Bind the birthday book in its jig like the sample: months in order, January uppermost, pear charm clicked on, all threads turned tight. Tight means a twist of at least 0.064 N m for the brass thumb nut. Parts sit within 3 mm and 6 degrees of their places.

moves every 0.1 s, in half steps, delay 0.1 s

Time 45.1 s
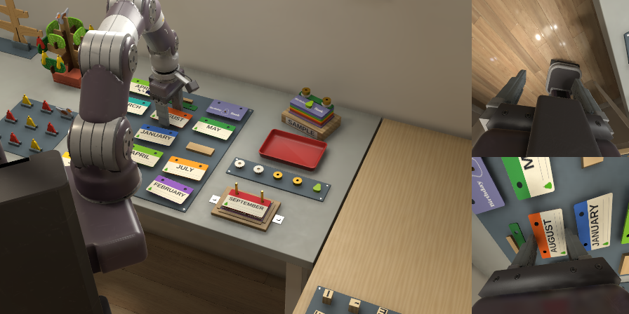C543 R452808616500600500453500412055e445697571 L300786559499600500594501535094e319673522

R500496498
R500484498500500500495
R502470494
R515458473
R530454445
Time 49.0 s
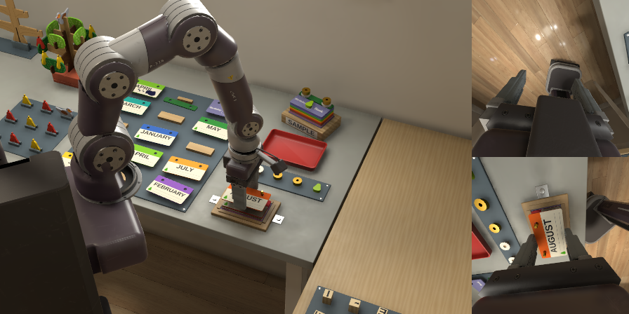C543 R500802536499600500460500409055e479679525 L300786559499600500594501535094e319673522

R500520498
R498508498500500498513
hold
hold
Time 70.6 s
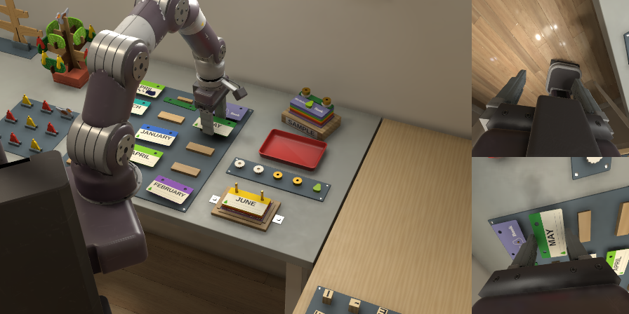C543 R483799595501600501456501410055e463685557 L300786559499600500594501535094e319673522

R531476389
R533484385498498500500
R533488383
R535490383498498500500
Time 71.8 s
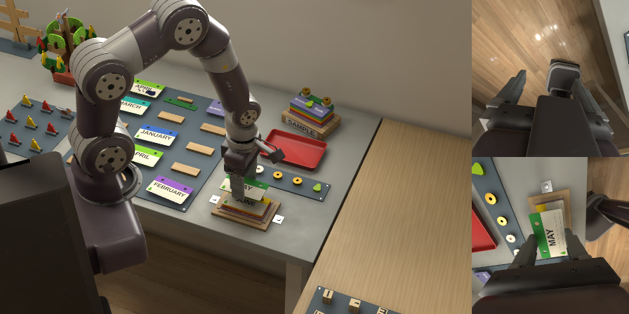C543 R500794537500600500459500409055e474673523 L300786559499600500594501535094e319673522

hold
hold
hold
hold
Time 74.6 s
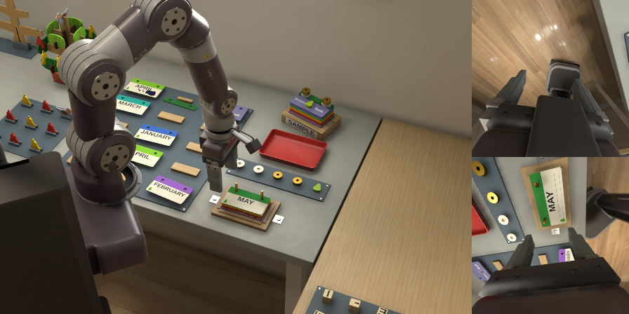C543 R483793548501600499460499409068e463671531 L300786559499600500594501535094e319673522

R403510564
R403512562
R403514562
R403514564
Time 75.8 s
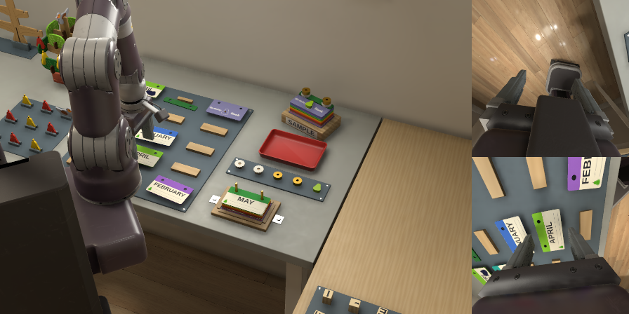C543 R436800579500600500460500409068e436678553 L299786559499600500594501535094e319673522

hold
R498498500
hold
hold
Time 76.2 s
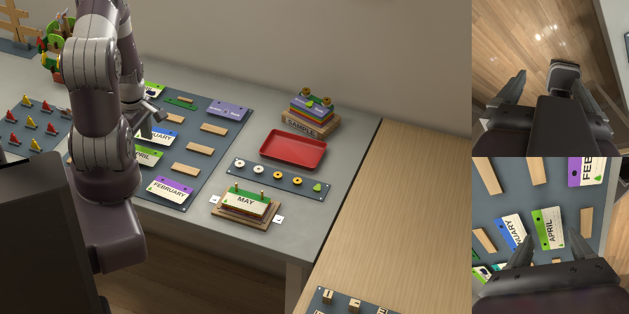C543 R436800580500600500459500409068e435678553 L299786559500600500594501535094e319673522

hold
R500510498
R500522498
R500530500
R500526500
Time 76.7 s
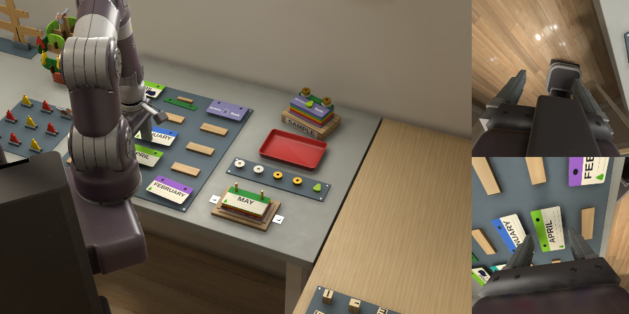C543 R436804580500600500460500409068e435681555 L300786559500600500594501535094e319673522

R500518498
R500508498
hold
hold
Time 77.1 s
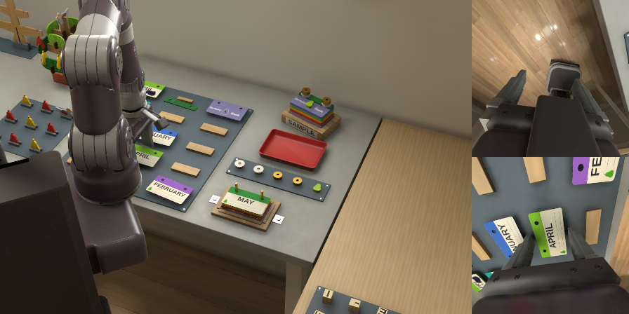C543 R436807580500600500460500409068e435683557 L300786559500600500594501535094e319673522

R500498498500500500484
hold
hold
hold
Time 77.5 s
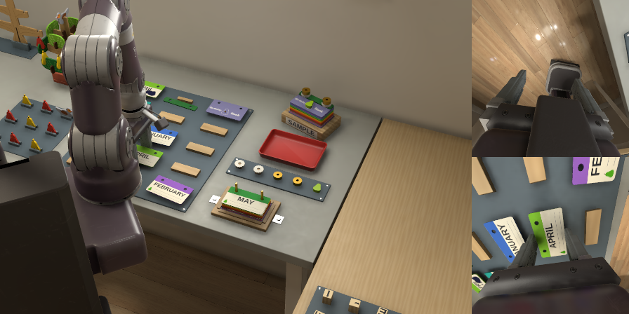C543 R436807580500600500460500409055e435683557 L300786559500600500594501535094e319673522

R500496498
R500486498500500500495
R504474494
R523462481
R547454466
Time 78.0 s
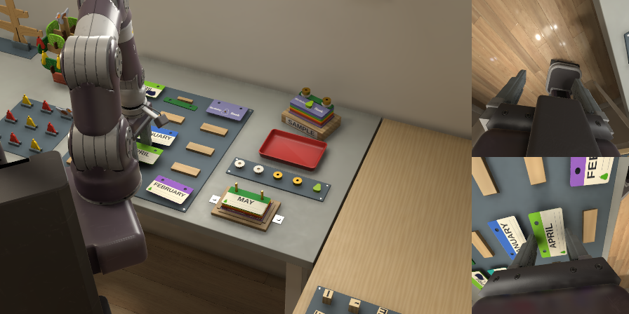C543 R437802578500600500460500409055e437679554 L299786559500600500594500535094e319673522

R572462451
R586474442
R593484436500500498500
R595488434
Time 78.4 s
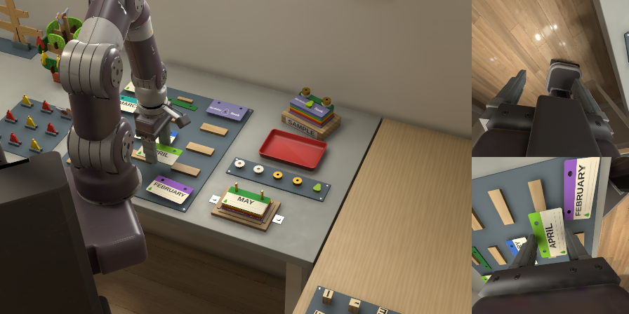C543 R454796568499600501460500408055e447673544 L300786559500600500594500535094e319673522

R595490432
R595488432
R595490432
R595492432
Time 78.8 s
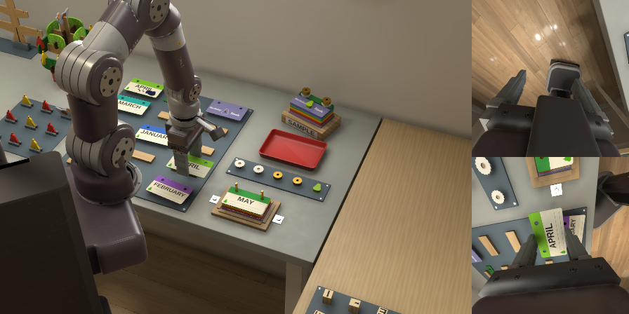C543 R475794553499600501460500408055e459671535 L300786559500600500594500535094e319673522

R597496432
R595498434
R587500438
R578500445498500496500
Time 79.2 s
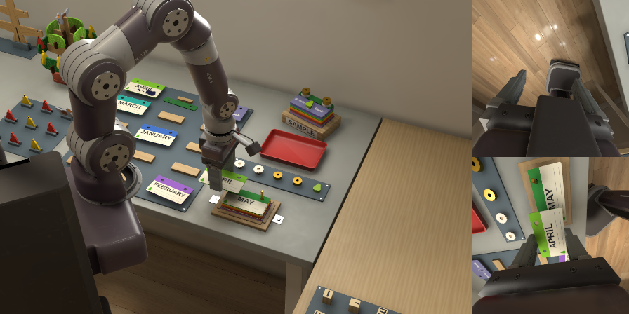C543 R491794542499600501460500408055e469672526 L300786559500600500594500535094e319673522

R558502458
R535502471
R519500485
R508498492
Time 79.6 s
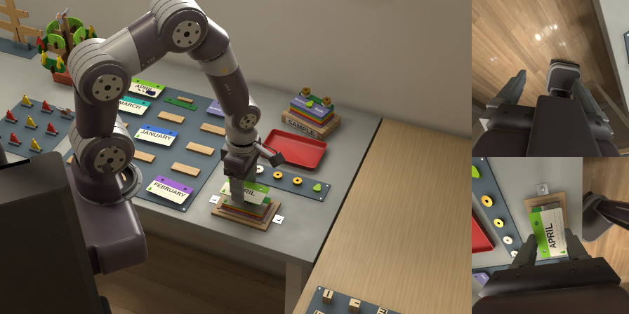C543 R500794535500600501460500408055e474673523 L300786559499600500594501535094e319673522

hold
R500498498
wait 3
R498500502
R496502504
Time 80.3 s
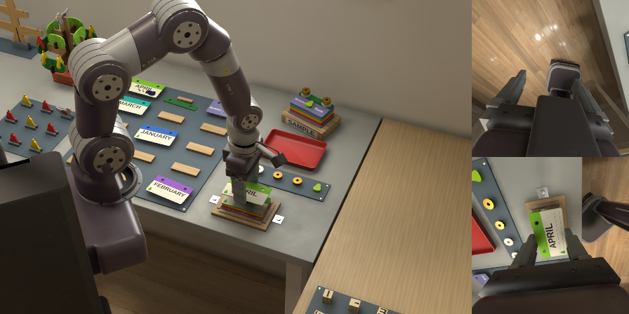C543 R501794536500600500460500409055e474673523 L300786559499600500594501535094e319673522

R496506502
R498510500
R500516498
R500522498
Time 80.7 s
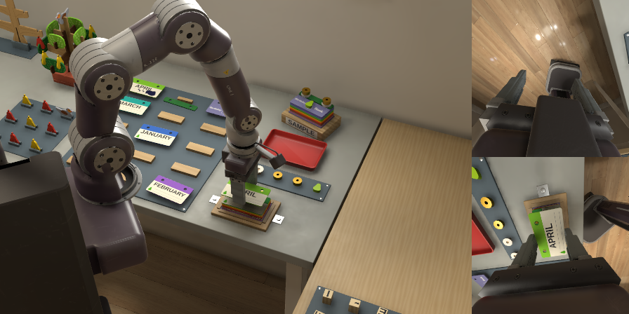C543 R500797536500600500460500408055e475675524 L300786559499600500594501535094e319673522

R498524498
R498522498
R500514498
R500508498500500500513
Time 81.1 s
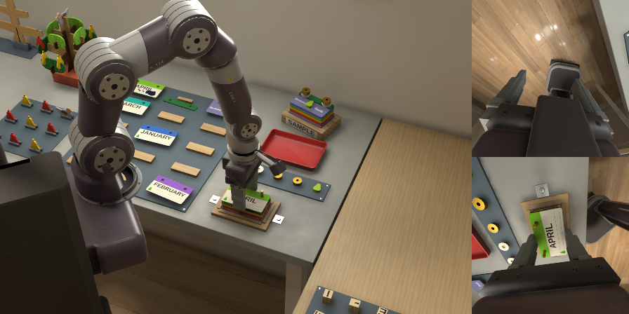C543 R500802536500600500460500408055e478679525 L300786559499600500594501535094e319673522

hold
hold
hold
R498496498
R498486498
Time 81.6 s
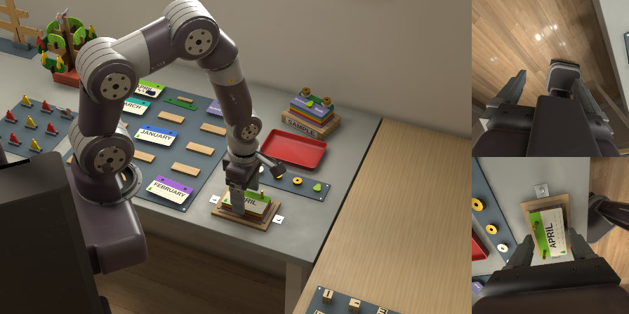C543 R500802536500600500460500408068e478679525 L300786559499600500594501535094e319673522

R496474502
R485460515
R471454535
R450466558
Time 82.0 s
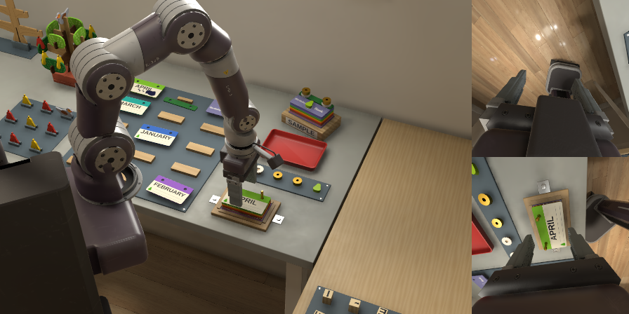C543 R497795540500600500460500408068e472673526 L300786559499600500594501535094e319673522

R437486575
R431498583
R428504585
R428506585502498502500
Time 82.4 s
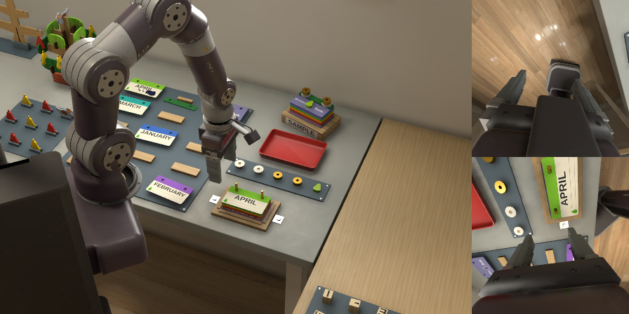C543 R484794556501600499460500408068e463672535 L300786559499600500594501535094e319673522

R429506583
R429506583
R427506583
R426506585502498502500
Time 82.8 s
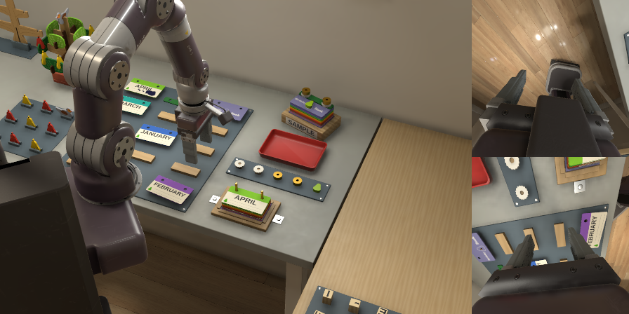C543 R467795576501600499461500408068e455675546 L300786559499600500594501535094e319673522

R429506583
R429508583
R429508583
R428506585
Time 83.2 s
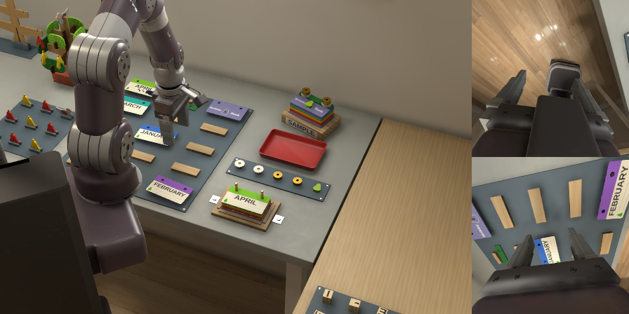C543 R455797591501600499461500408068e446679556 L300786559499600500594501535094e319673522

R429506583
R429506583502498502500
R429506583
R428506585
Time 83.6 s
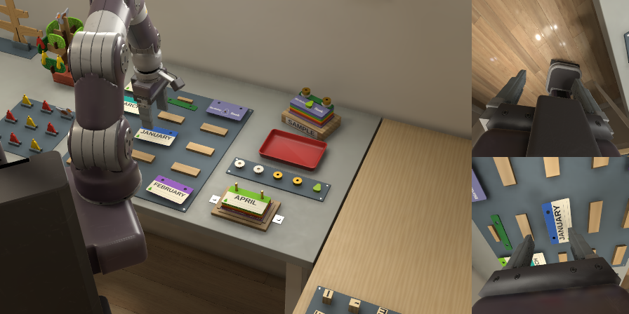C543 R438798611501600499462500407068e438686565 L300786559499600500594501535094e319673522

R431508583
R437508575502498502500
R443506566
R458502546
